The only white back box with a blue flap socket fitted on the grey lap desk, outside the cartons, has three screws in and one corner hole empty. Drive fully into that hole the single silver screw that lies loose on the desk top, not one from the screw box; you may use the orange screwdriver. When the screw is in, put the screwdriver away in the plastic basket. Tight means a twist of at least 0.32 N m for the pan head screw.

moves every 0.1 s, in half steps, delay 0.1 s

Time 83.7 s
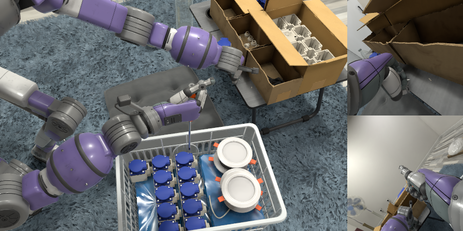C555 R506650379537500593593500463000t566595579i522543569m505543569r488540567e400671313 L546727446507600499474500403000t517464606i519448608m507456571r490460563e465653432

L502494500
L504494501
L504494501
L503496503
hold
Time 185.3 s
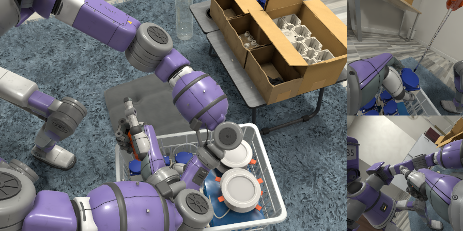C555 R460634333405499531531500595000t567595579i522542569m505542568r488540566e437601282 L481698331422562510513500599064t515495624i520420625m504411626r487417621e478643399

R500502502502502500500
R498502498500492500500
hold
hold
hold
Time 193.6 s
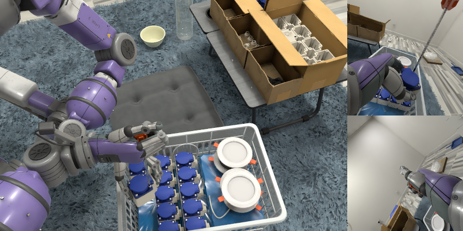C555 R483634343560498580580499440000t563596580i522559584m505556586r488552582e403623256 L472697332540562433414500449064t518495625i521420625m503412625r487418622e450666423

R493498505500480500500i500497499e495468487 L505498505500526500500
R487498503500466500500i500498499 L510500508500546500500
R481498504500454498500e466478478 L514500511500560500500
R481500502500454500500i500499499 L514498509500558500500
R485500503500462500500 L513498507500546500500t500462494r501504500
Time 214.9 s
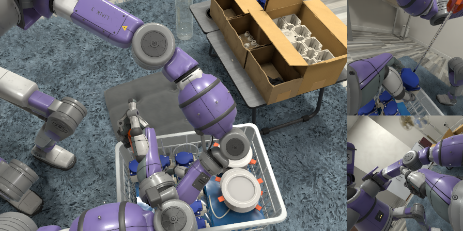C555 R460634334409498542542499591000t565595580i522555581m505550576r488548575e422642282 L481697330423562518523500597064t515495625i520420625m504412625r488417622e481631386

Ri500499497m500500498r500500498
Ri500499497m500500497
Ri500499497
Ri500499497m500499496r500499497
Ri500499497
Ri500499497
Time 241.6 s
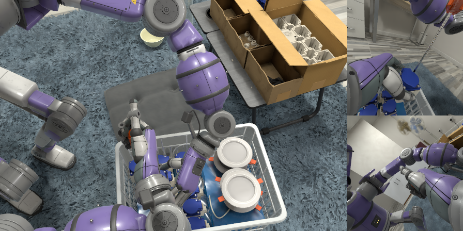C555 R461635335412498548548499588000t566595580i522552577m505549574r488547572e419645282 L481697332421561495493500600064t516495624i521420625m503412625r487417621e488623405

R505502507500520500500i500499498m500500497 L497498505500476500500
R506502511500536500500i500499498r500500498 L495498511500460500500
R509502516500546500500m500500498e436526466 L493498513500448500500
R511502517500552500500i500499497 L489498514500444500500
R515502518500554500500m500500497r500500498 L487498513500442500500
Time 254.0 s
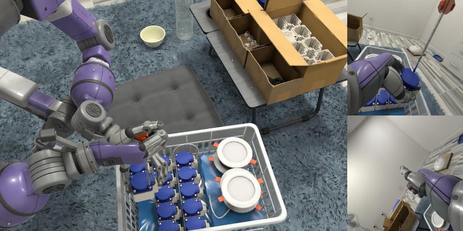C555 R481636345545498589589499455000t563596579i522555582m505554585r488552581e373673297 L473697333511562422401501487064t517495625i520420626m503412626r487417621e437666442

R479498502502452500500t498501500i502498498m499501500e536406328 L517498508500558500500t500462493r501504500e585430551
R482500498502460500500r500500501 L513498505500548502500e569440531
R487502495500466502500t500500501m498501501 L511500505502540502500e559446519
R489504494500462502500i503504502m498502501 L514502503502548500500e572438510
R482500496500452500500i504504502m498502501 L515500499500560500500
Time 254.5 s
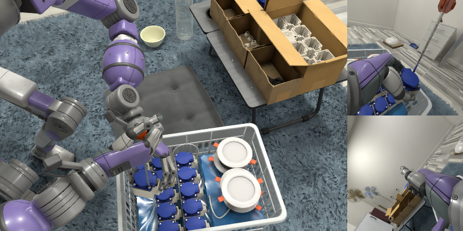C555 R475636345509499600600500491000t563596580i522554581m504552584r488552582e381653267 L475697334475563426405500532064t515495624i520420626m503412626r487417621e457649450

R478496497502448498500t501500500i505504502m498501500 L517498498500560502500
R479494495502452498500i502500500 L519496498500554502500
R481496494502458500500i501498499m499501501 L519496496500548500500
R483498492500456500500i499494497m499502501 L518498494500552500500
R482500490500450500500m500502501 L518500492500560500500e578414396
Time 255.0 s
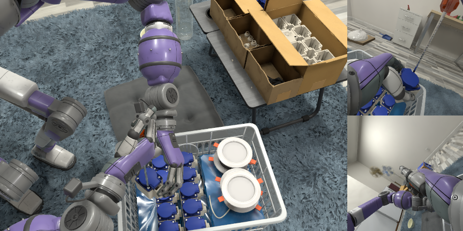C555 R469635343468498595595499532000t565596580i524558583m504553585r488552582e391654272 L477697334442561446432500573064t515495624i520420626m503412626r487417621e481627438

R482500488500444500500i501495498m500502501 L520500492502566498500e558436386
R483500486500444500500i503497498m500502501 L515500489502568498500e538464381
R483502484500442500500i503497498m499502502 L514498485502568500500t500462494i501522495e520490381
R483502482500442500500m499502502 L510500482502568500500e503516382
R487500483498450500500t500499500i502499499m499502502 L505500485502560500500e491528394
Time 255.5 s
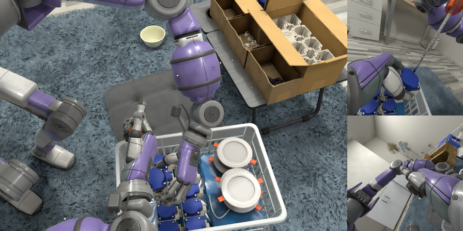C555 R462635338425498567567499575000t565596580i522553581m503550583r488552582e410648277 L481697332422562489486500599064t514495624i521420625m504412626r487417621e489620408

R493500486498460500500i504504502m498502501 L501500486502546500500e486532413
R495498493500476500500t499500499i505505502m499503502 L500498492502528500500e487524448
R498500498500490502500m498502501 L500498498500512500500t503461494i499521496r500504500
Rt500501500i503500500m499502501 L500498500
Ri501498499m499502501
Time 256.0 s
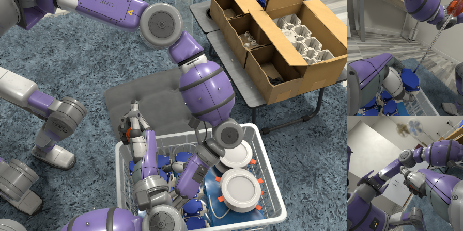C555 R461635336414497551551500586000t564595579i525560584m504552584r488552582e418644280 L481697331422562507509500600064t514495624i521421625m504412626r487417621e486624396

Ri500497499m500503501
Ri500497499
Ri500494494m499497490r500497492
Ri500498500m499495488r500495488 Lt504461494
Rm500495487r500498495
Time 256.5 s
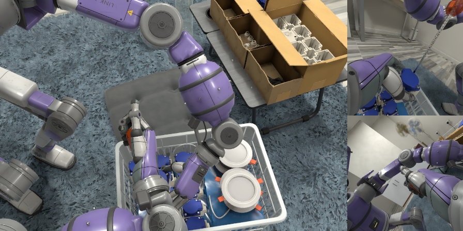C555 R461635336414498551551500586000t565596580i522555581m503551577r488549575e418644280 L481697331422562507509500600064t514495624i521421625m504412626r487417622e486624396

Ri501500499m501500500
Ri500499498m501500499r500500499
Rr500500499
Ri501499497r500500498 Lt505461494
Ri500498497m500500497r500500498
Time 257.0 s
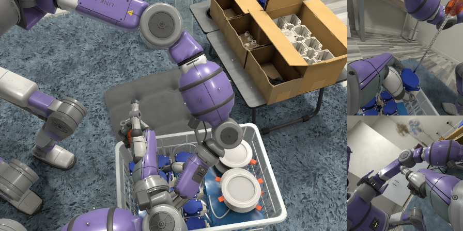C555 R461635336414498551551500586000t565596580i523555581m505548575r488548574e418644280 L481697331422562507509500600064t514495625i521420625m504412626r487417622e486624396

Ri500498497
Ri500499497m500499496r500499497
Ri500499497
Ri500499497
Ri500499497m500500496r500499497
Ri500499497m500500496
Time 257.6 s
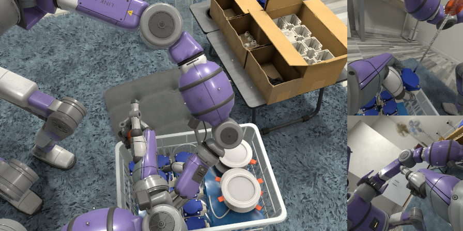C555 R461635336414498551551500586000t565596580i522553578m505547573r488547573e418644280 L481697331422562507509500600064t515495625i521420625m504412626r487417622e486624396

R500502502500502500500i500499497 L500498500500498502500
R501502504500510500500i500499497m500500496r500499497 L499498504500488502500
R503502507500520500500i500499497 L498498508500476500500
R506502511500532500500i500499497m500500496 L497498512500462500500
R507502514500542500500i500499497r500499497e442534483 L495498513500452500500
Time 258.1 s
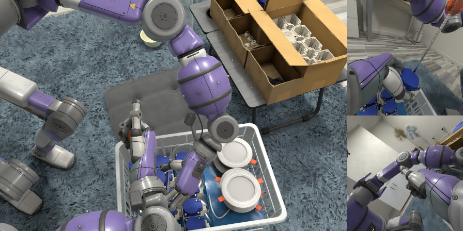C555 R462635338421498562562499579000t566596580i522551576m505545572r488545571e412647278 L480697332422562495493500600064t515495625i521420625m504412626r487417622e488622405

R511502515500546500500i500499497m500500496e435540488 L495496515500446500500
R513502513500548500500i500499496r500500497e433536489 L493496515500444500500
R513502513500550500500m500500496r500500497 L491498512500442500500
R514502511500550500500r500500497 L488498510500444500500
R516504510500550500500i500500496m500500496r500500497 L486498509500444500500
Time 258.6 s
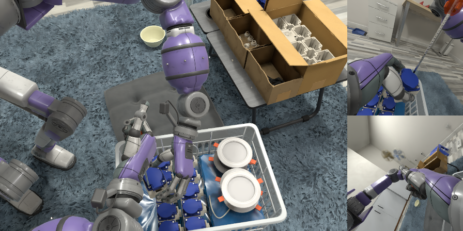C555 R466635343452498588588499548000t566595579i522548575m505543570r488544570e396655275 L479697333434562459447499585064t513495624i521420625m504411626r487416622e485622430

R519504508500550500500i500500496r500500497 L486498509498444500500t508462494
R519504508500548500500m500501496 L486498509498444500500
R517504506500548500500i500500496m500501495r500500496 L486498507500444500500
R518504504500548500500 L486496507500444500500e409584552
R518504502502548500500 L487496505498444500500
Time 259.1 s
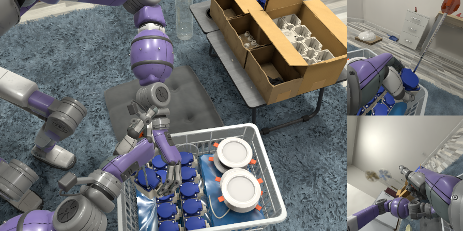C555 R472636345492499600600500508000t567595579i522547574m505542569r488542569e383658273 L476697335461563433413499550064t514495625i521420625m504411626r487417622e467640448

R518504502502544500500i500500496m500501495 L489496502498450498500
R515504499500538500500r500500496 L490496500498456498500
R512502501500536498500i500500495e476516515 L490496498498456500500
R512502501500538498500e466560572 L488496497498452500500
R515502497502544500500e461586621 L486498497498450500500
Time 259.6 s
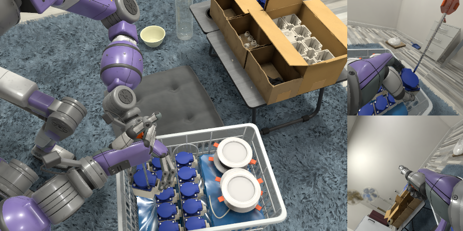C555 R478635346526498597597498474000t567595579i522545574m505541569r488541568e377661276 L474697334492563422401500510064t514495625i521420625m504411626r487417622e449656448

R518504492502548502500i501500495m501501495e461584649 L484498497500446498500t508461493e432562454
R518504492502548502500r500501496e468568657 L487498495500448498500
R514504493502540502500 L489498495500456500500
R512506492502530502500 L493498496500468500500
R505504495502518500500i500501495m500501495r500501496 L495498497500482500500
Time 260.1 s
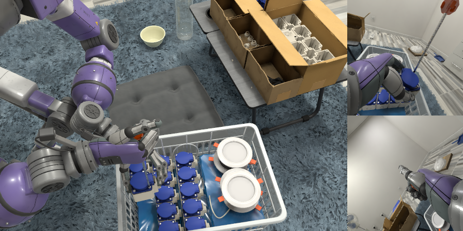C555 R483635343557498582582499443000t568594579i522544573m505541568r488541568e371676308 L472697334523563425404500471064t515495625i521420625m504411626r487417622e434669437

hold
hold
Ri500500495r500501496
Rt497501500i500501497m500502498r500501498
Ri500504501m500507507r500503504
Ri500509507m500511514r500508511
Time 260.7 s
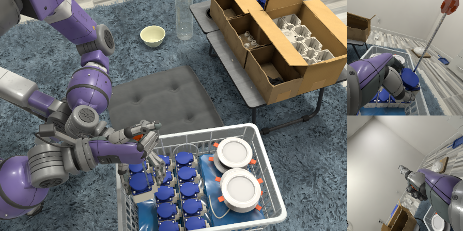C555 R483635343559497581581498441000t567595579i522544573m505541569r488541569e371676310 L472697333525563426405500468064t515495625i521420625m504411626r487417622e433670436

Ri500511509m500513516r500510512
R502504500t498501501i501510507m500511512r499509509
Rm500508507r499506505
Ri501504502m500504502r500504503 Lt502462493i499523495r501504499
Rm500501500r500501501
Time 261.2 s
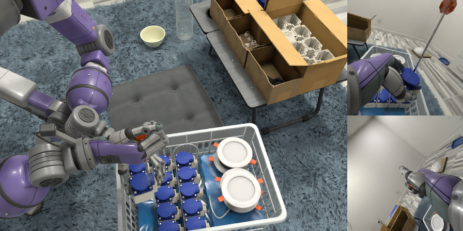C555 R483636343560498580580499440000t565595580i523557583m505557587r488553582e371676311 L472697333525563426405500468064t519495625i521420625m503412625r487418621e433670435

Rr500500499 Lt500462493
Ri499499499r500499499
Ri499498499 L500498500
Rt498501499
R496502501500492500500i500498499 L502498502500508500500t500462493
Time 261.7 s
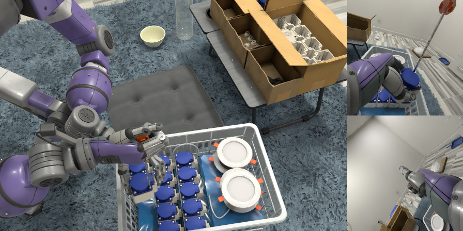C555 R483636343560498580580499440000t564596580i522557583m505556586r488552581e371676311 L472697333525563426405500468064t518495625i521420625m503412625r487418621e433670435

R493500505500480500500 L505498503500522500500
R486500507500466500500i501498499 L511498505500540500500
R480498508500452500500 L515500505500556500500e579436562
R481498504500452500500i501499499m500499500 L515500507500554500500e576434554
R486498497502464500500t501500500e533412368 L513500507500540500500e556448535
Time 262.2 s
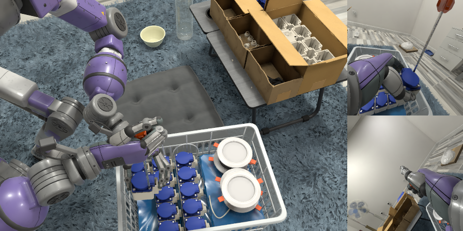C555 R478636346532498595595499468000t563596579i523554582m505556586r488552581e376665281 L474697334498563422400500503064t517495624i521420625m503412625r487417621e447659447

R488498499502474500500m499499499e530414398 L509498504500530500500t500462494
R491502496500478500500e530418419 L508498502500526502500
R493502496500478500500i501503501e524442448 L508500502500526500500
R491502496500470502500i502505502e516486491 L510500500500538500500
R482498498500456502500i503505503e517522524 L515500499500554502500
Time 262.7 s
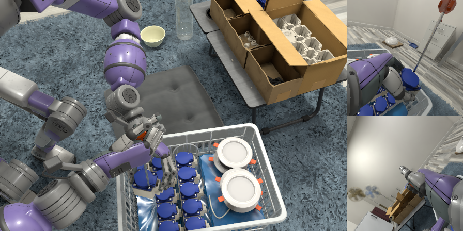C555 R475636345509499600600500491000t565596579i523556582m505556586r488552581e382649264 L475697334476563426405500531064t515495625i521420625m503412625r487417621e458649450

R478496497502448500500t500500501i502501501e526528530 L517498498500558502500
R479496495502450498500e538514525 L519496498500554500500
R483496494502454498500i500498499e544502516 L515496497500550500500
R481498492500452500500t497501500i499498499m500501501 L518498494500556500500
R482500488500446500500t496502499i499497498 L518500492500562500500
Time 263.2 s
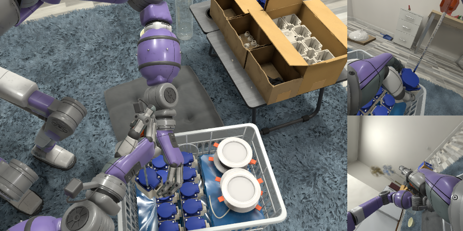C555 R468636343466498594594500534000t565596580i523557583m505555585r488552581e392652269 L477697334442562446432500573064t515495625i521420625m504412625r487417621e480627438

R481500486500442500500t497501499 L521498490502566500500e557440390
R483500486500442500500t500499500 L515498489502566500500e537468387
R485502484500444500500t502499500i501499499e575486539 L511500486502566500500
R485500482500444500500m499500500e577484543 L510498484502566500500
R489500483500452500500 L505498485502556500500
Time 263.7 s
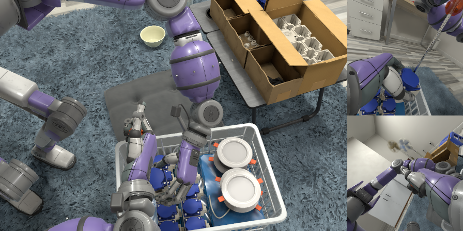C555 R462636338424497565565499576000t564596580i523552581m505556586r488552581e411648277 L481697332422562488484500599064t515495624i521420625m504412625r487417621e489620408

R493500486498464500500i502504502 L503498488500542500500e487526428
R495500493498480500500i503505502m498498499 L499500494500522500500e489522465
Ri504506502
R498500500500498500500i503501500
Ri501499499m499501500 L500500500500500500500
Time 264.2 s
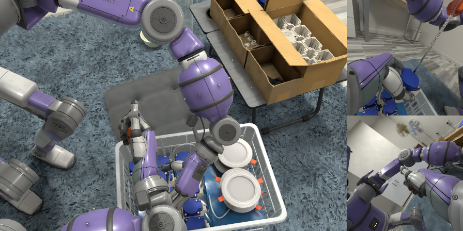C555 R461635336414498551551499586000t564596580i524559583m504554585r488552581e417644280 L481697331422562503504499600064t515495625i521420625m504412625r487417621e487623399

Ri500498499
Ri500495496m499499495r500497495
Ri500498500m499495488r500494488
Rm500494487r500495488
Ri501500499m501500500r500501500
Ri500500499m501500500r500500499
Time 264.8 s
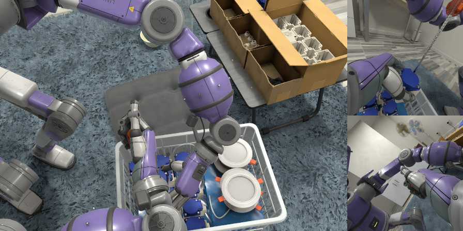C555 R461635336414498551551499586000t564596580i523556583m504549576r488547573e417645280 L481697331422562503504499600064t515495625i521420625m504412625r487417621e487623398

Ri500499498m500500499
Ri500499497m501500498r500500498
Ri500498497m501500497r500500498
Ri500498497m501500497
Ri500498497m500499496r500499497
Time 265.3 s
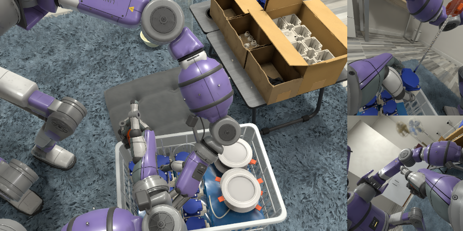C555 R461635336414498551551499586000t564596580i522555580m505549576r488547574e417645280 L481697331422562503504499600064t515495625i521420625m504412625r487417621e487623398

hold
Ri500499497m500499496
Ri500499497r500499497
hold
Ri500499497m500499496
R502500502500508500500i500499497r500499497 L499498504500490500500
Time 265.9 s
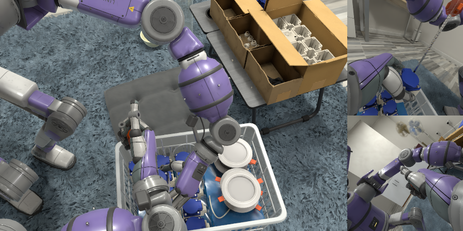C555 R461635336414498551551499586000t565595580i522553579m505546574r488545572e417645280 L481697331422562503504500600064t515495625i521420625m504412625r487417621e487623399

R505502507500520500500 L498498508500476500500
R508502512500534502500i500499497m500500496 L497498512500462500500
R509502516500546502500i500499497m500500496r500500497 L495498513500450500500
R511500517500550500500 L491496514500442500500
R513502515500552500500i500499497m500500496r500500497 L489498514500440500500
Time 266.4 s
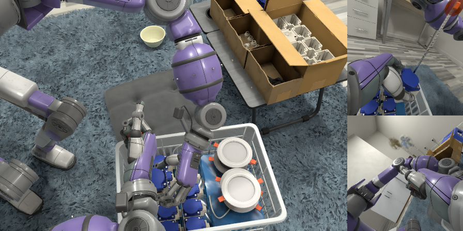C555 R464636340434498575575499566000t565595580i522552577m505543570r488544570e405650275 L480697333426562475468499595064t513495624i521421625m504412625r487416621e488620419

R515504514500552502500i500499497m500500496r500500497 L489498512498440500500
R516504512500552502500i500499497r500500497 L487498512498440500500t506461494i499521496r501505500
R516504512500552500500i500499497m500500496 L486498509500442500500
R518504510500552500500i500499497r500500497e438510484 L486498509500444500500
R519504506500552502500i500499497m500500496 L484498507500442500500e410590573
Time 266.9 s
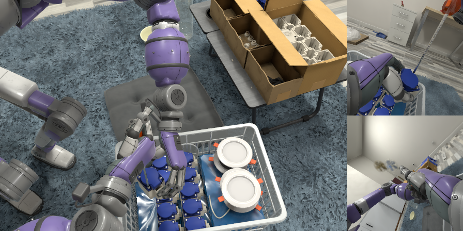C555 R469636344473498596596499527000t565595580i522549574m505541567r488541568e389655272 L477697334448562442425499566064t512495624i520420625m504411625r487416622e477631442

R519504506500552502500i500499497r500500497 L486498507498440498500t508462494e404592555
R520504504502552500500i500499497m500501496 L487496503498442498500e405588532
R520504502500548500500i500499497m500501496r500501497 L489496502498446498500e415576514
R514504501500540502500i500500497m500501496r500501497 L490496500498454500500
R508502500502530500500i500500496m500501496r500501497e494478480 L492496498496464499500
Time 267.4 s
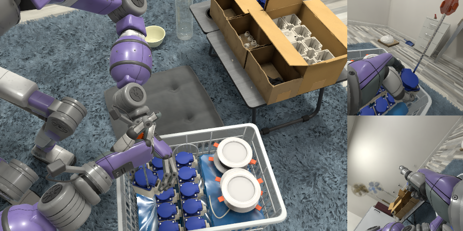C555 R476636345515499599599499485000t566595580i522547572m505539564r488539566e381650265 L475697335481563425403500525064t513495624i520420625m504412626r488417622e456650450

R506502499502522498500i500500496r500501497e484518515 L494496499498472500500
R507504497500520500500m500501496r500501497 L494498499500476498500
R509506498500520502500i500500496r500501497 L494498499500478498500
R511506496502522502500m500501496e474566574 L492500498500476500500t508461494
R515504497502532502500i501500496r500501497e470580608 L491498496500464500500
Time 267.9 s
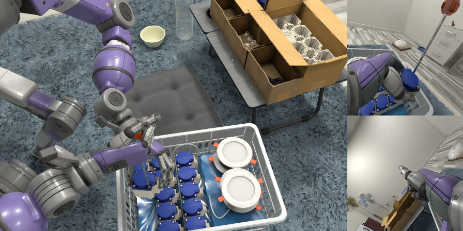C555 R478635345531497595595498469000t566595580i522545571m505538562r489538564e377660275 L474697334498563422400500503064t514495624i520420625m504412626r488417622e447658447

R518504494500544502500m500501496r500501497e463592658 L487498495500450500500
R516506491502546502500i500500496r500501497e467578671 L487498495498452500500
R514506491501538504500i500500496m500501496r500501497e476550648 L491498496500462500500
R509506496501524504500r500501497e486526599 L495498497500476500500
R504506499i500500496m500502496e494510548
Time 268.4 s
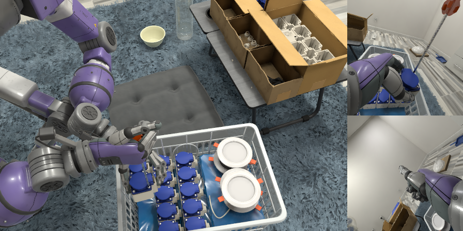C555 R483635343558497581581498442000t567594580i522544570m505537561r489537563e371676307 L472697333524562426405500469064t514495624i520421625m504412626r488417622e433669436

Rm500502496r500501497e496504520
hold
R500506500i500501496r500501497
Ri500502499m500503502r500503501
Ri500506506m500509515r500506509
Ri501511511m500517523r499514517
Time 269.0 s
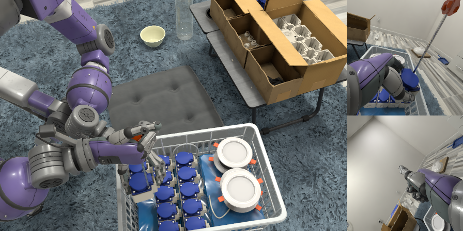C555 R483635343559497581581498441000t567594580i522544571m505537562r489537563e371676309 L472697333525562426405501469064t514495624i520420625m504412626r488417622e433669436

Ri501509510m500519522r499513515
Rt498501500i500507507m500514513r500510510
Ri499506504m500506505r500506505
Ri501505502
R500502500500500500500m500499499r500501500 Lt502462493i500523495
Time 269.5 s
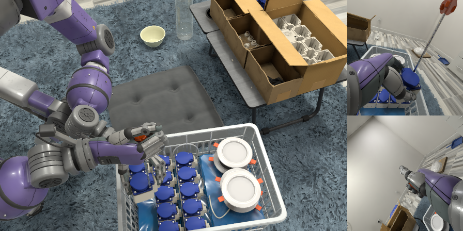C555 R483636343559498580580499441000t565595580i522556583m505557587r488553582e371676309 L472697333525562426405500468064t518495625i520420625m503412625r487418621e433670436

Ri500501500r500499499
Rt499501500
Ri499499499 Lt501462493
Ri500498499
Rt498501500i500498498
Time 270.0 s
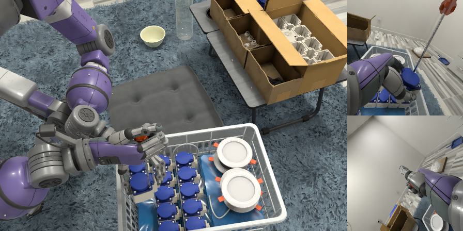C555 R483636343559498580580499441000t565596580i522558584m505556586r488553582e371676309 L472697333525562426405500468064t518495625i521420625m503412625r487418621e433670436

R497500503500490500500i500498498e502496482 L504498501500512500500t500462493
R493500505500478500500i500498498e507490450 L507500504500526500500
R486500507502462498500 L513500505500542500500
R479498510502450498500 L515500505500556500500
R479500502500450500500 L515498505500558500500e579430552
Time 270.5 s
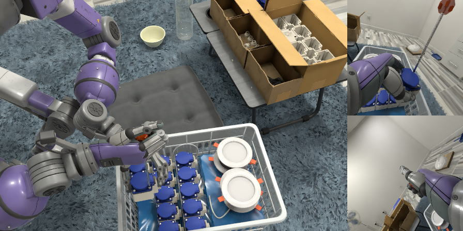C555 R480636345542498591591499458000t564596580i522555582m505556586r488553581e374669289 L473697334508563422400500490064t516495624i521420625m503412625r488417621e444661445

R482502496500458502500r499500500e532416374 L513498507500552500500e572434536
R487502493500464502500e526442428 L513498505500546500500e564440524
R484502497500458502500m501500500e526474475 L516498501500552502500e571434511
R480500498502448500500t499500500r499500500e532496503 L517498498500560502500e587420494
R478496497504446499500m501499500r499500500e540504515 L519496498500562500500e595412476
